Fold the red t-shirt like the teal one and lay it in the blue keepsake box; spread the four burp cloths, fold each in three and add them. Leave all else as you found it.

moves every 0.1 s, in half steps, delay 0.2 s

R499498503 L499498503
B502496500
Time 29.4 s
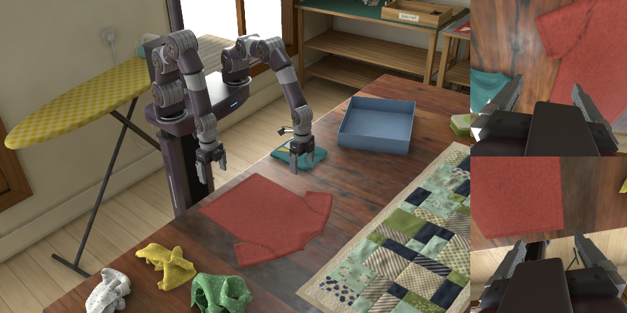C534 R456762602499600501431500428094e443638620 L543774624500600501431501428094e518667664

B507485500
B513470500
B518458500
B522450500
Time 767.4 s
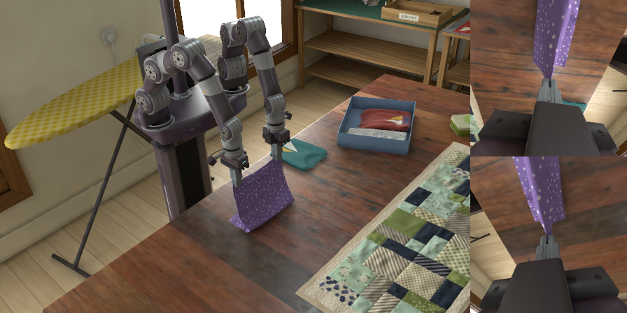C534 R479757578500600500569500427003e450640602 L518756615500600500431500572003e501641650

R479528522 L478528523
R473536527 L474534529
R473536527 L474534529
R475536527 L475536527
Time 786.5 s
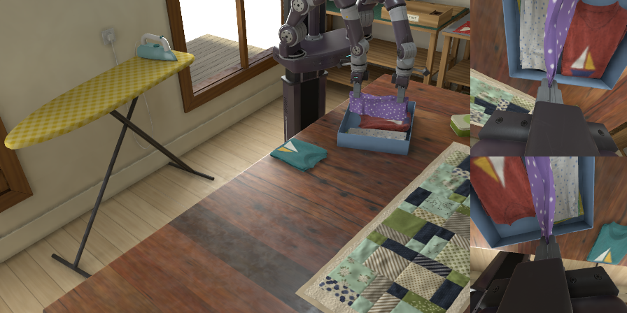C534 R616758729500600500460500408004e590638748 L660756710500600500540500592004e649649757

hold
R509532516500498500500 L512526521500498500500
R519562527 L522552540
R521572528500496500500 L526562543500496500500
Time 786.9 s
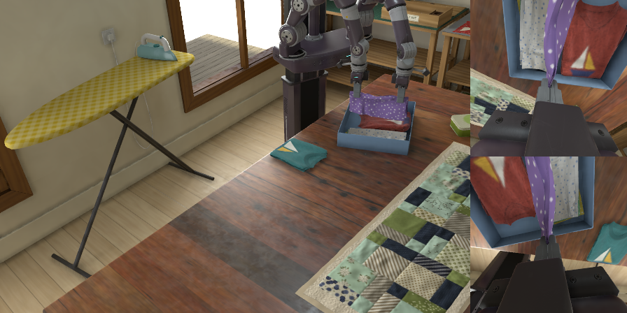C534 R617760730500600500461500408004e592639747 L661758711500600500539500592004e650650757

R518564520 L521554532
R509552511499498498500 L509544520499496498500
R500542504499498498500 L501534508
R492530493 L496528495
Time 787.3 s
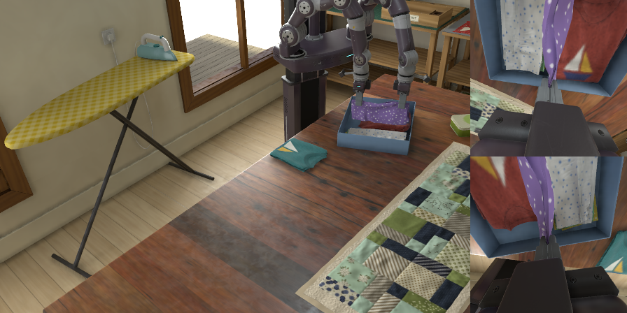C534 R621774734500600500463500407004e601650746 L665770718500600500537500593004e653656755

R491524480 L490522483
R489522476 L489522474
R489522474 L488524473
R489522474 L488526473
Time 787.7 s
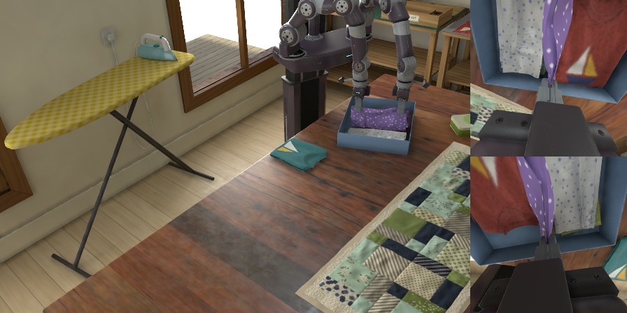C534 R619780731500600500463500407004e602655742 L664776715500600500536500593004e653661752

R487524475 L486526473
R488524477 L486526473
R489522476 L488524473
R489520476 L489522474
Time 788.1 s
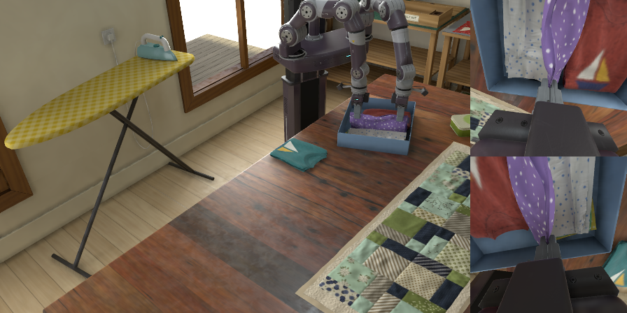C534 R617785725500600500463500407004e601660737 L662782709500600500537500593004e652668748

R489520476 L489522474
R488520479 L489522474
R490518478 L487522475
R489518481 L488522477
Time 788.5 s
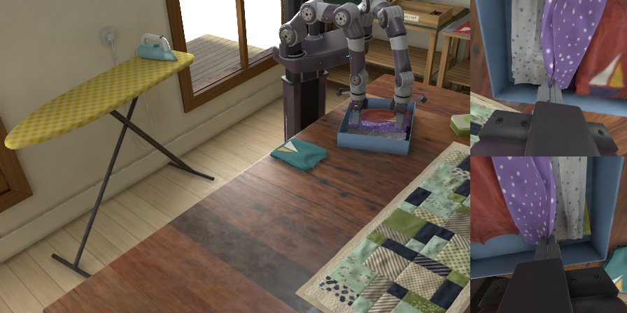C534 R615789721500600501463501407004e601663733 L660786703500600500537500593004e650674745

R490516478 L489520476
R489516481 L489518476
R491514480 L489518476
R490512483 L488516479
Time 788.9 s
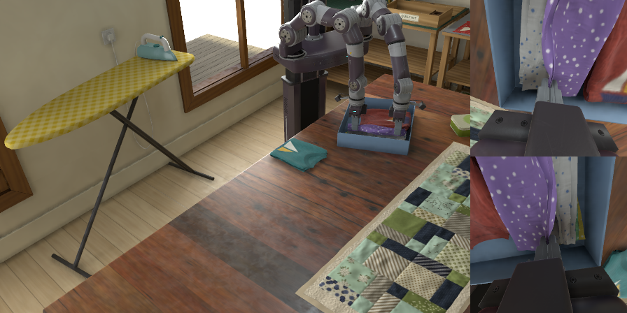C534 R613794716500600500463501407004e599669729 L658792697500600500536500593004e649682742

R493510484 L490514483
R494510487498500501500 L492512488
R495510494 L497512493
R498508496 L498510496
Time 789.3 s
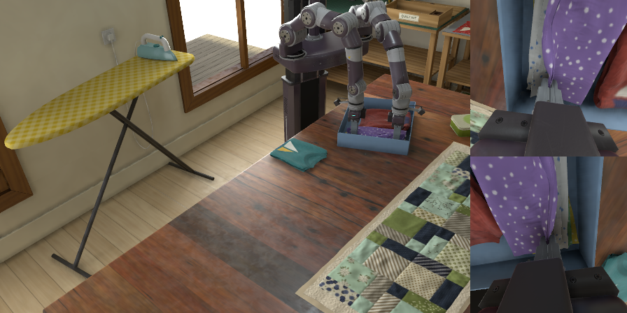C534 R612796712500600500463501407004e598671726 L656795694500600500537500593004e647687741

R498508496 L499506498
L498504501
hold
hold
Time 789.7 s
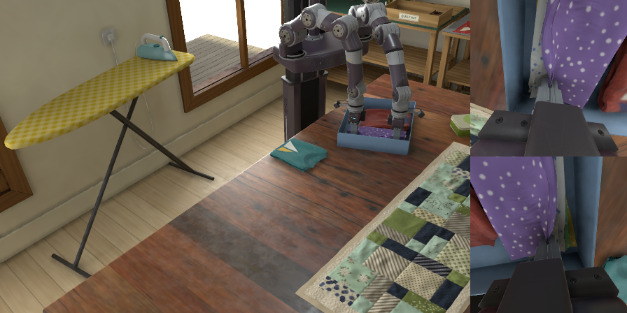C534 R611799711500600500463500407004e598673725 L656797693500600500537500593004e647690740

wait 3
R498502501 L498502501
R497506499 L498504501
R498506496 L500504500
R498504496500500500510 L500504500500500500509
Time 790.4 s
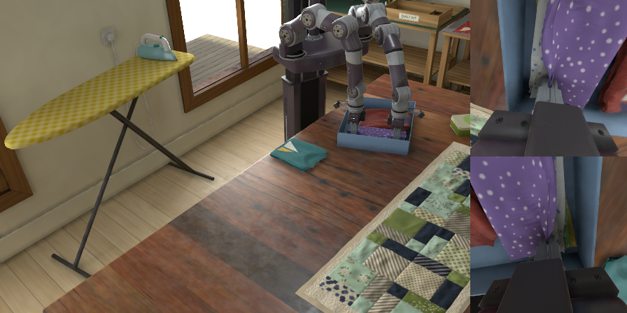C534 R611799711500600500463500407004e598674725 L655798692500600500537500593004e647691740

R496502495 L497502497
R495500494500500500505 L496498495500500500509
R497498493 L495496494
R498498495500500500505 L496498495500500500504
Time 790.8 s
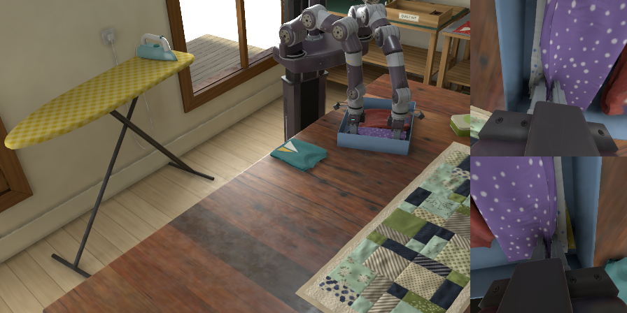C534 R611800710500600500463500407019e597675724 L655799692500600500536500593019e647692740

R496498495 L497500497
R496500495500500500505 L497498497498500501505
R496500495 L498498496
R498498496500500500505 L498498496500500500504
